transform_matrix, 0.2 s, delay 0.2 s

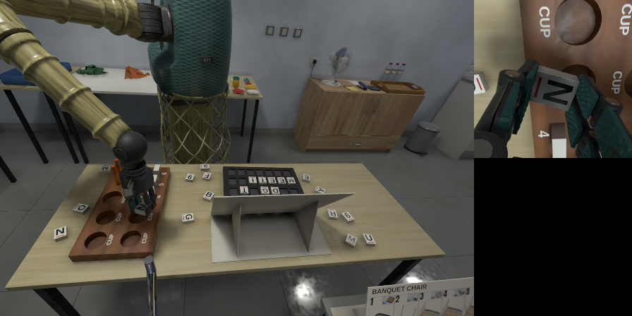R 648 -367 121, 1 -2 -100, -60 -80 1, 41. Base. Camera 1206 -333 705, -71 38 -59, 41 91 9
matrix: 0.802 -0.598 0.006 0.648 -0.597 -0.802 -0.016 -0.367 0.015 0.009 -1.000 0.121; gripper: 0.041
base: 0.000 0.000 0.000

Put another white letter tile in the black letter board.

matrix: 0.992 -0.123 0.010 0.631 -0.123 -0.992 -0.007 -0.247 0.011 0.006 -1.000 0.121; gripper: 0.031
base: 0.000 0.000 0.001
